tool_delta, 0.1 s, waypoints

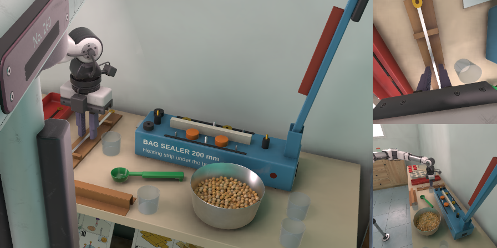R -192 683 1054, 0 100 0, 94 0 -33, 20. Base. Camera 710, 3 52 85, 100 -7 0

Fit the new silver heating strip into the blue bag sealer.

R500500499500500500480 B500500500
